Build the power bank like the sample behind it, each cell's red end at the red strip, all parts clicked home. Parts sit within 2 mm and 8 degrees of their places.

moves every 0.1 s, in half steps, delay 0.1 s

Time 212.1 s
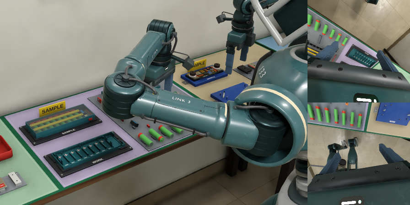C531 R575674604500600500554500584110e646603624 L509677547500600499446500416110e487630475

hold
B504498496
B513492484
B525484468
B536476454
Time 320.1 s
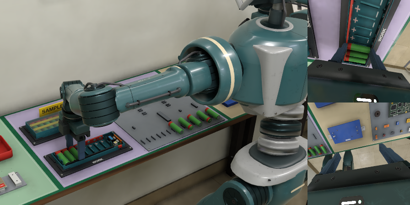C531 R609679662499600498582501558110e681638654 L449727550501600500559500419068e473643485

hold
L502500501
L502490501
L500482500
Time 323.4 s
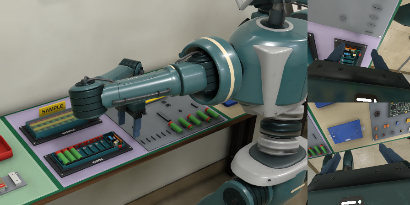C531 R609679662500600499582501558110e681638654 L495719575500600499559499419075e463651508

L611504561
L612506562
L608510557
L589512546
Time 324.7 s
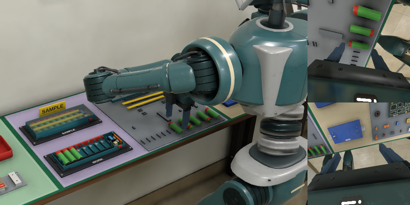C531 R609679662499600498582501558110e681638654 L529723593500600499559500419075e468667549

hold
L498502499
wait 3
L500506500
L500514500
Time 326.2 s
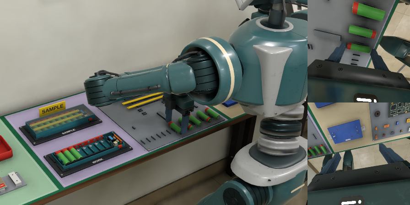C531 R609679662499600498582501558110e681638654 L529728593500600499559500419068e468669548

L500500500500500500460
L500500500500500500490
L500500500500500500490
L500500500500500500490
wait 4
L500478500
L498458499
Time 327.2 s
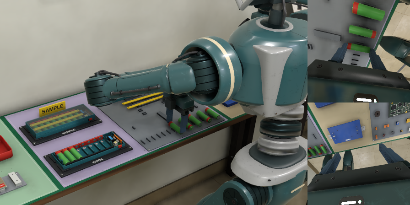C531 R609679662499600498582501558110e681638654 L529726593500600499559500419063e468668549

L484458492
L465470481
L443480471
L426486461
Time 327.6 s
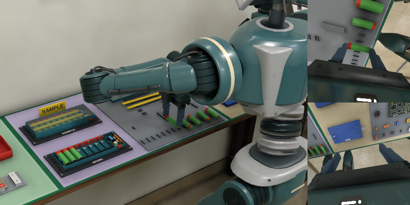C531 R609679662499600498582501558110e681638654 L524720590500600499559499419063e466664545

L411490454
L399492446
L394494444
L396496444
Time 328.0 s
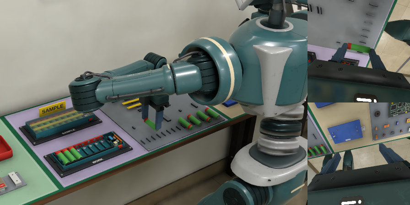C531 R609679662499600498582501558110e681638654 L505718580501600500559499419063e462657522

L393498445
L393500445
L394502444
L396504444
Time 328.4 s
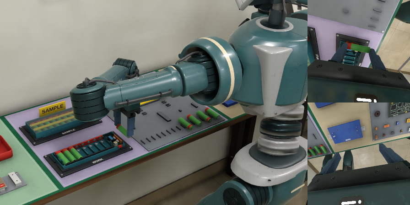C531 R609679662499600498582501558110e681638654 L482718568501600500559499419063e466648498

L397506447
L400510449
L415512456
L437512466
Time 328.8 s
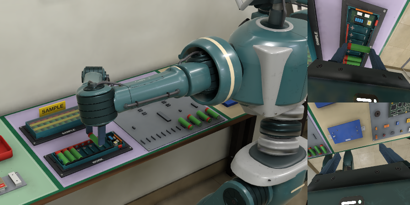C531 R609679662499600498582501558110e681638654 L461719557501600500559499419063e472643487

L459512479
L476512486
L489508495
L496504498
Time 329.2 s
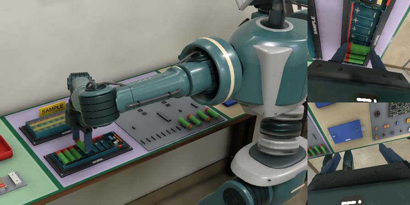C531 R609679662499600498582501558110e681638654 L453722553501600500559499419063e473643485

hold
hold
L502506501
L502512501
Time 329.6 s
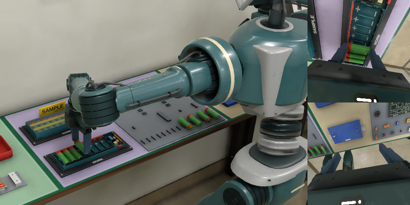C531 R609679662499600498582501558110e681638654 L453723553500600500559499419063e473643485

L501512498
L501508498
L503508499
L503510499
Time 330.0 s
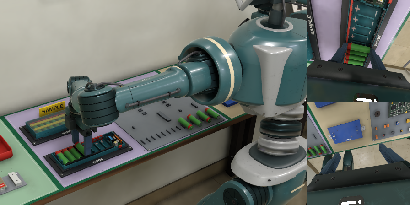C531 R609679662499600498582501558110e681638654 L453725553500600500559500419063e473643485

L500512500
L497510501
L499506502
hold
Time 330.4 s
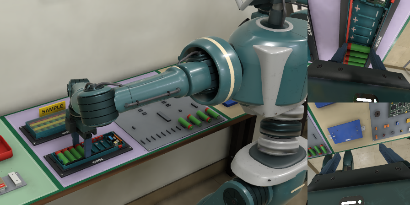C531 R609679662499600498582501558110e681638654 L453727553501600500559499419063e472644486

hold
L500500500500500500510
L500500500500500500505
hold
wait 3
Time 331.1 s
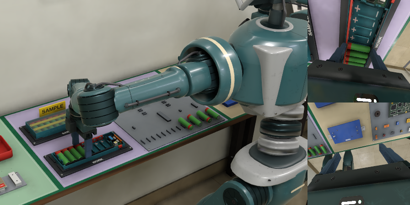C531 R609679662499600498582501558110e681638654 L453727553500600500559499419068e472644486

L500496500
L500486500
L500482500500500500480
hold
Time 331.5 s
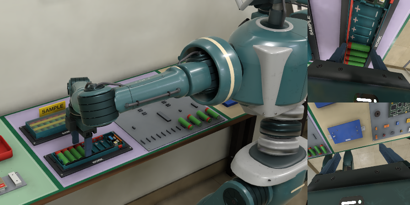C531 R609679662499600498582501558110e681638654 L453725553500600500559500419059e473643485

hold
hold
L500506500
L500516500
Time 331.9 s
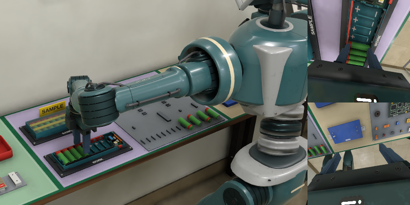C531 R609679662499600498582501558110e681638654 L453725553500600500559499419048e473643485

L500526500
L499530502
L499534502
hold
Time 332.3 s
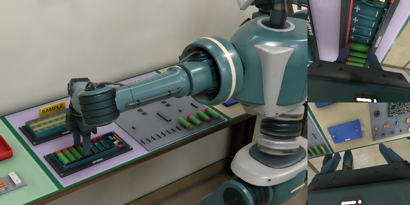C531 R610679662499600499581502558110e681638654 L453726553500600499559500419048e472644486

hold
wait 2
L500508500
L504486502
L521474512
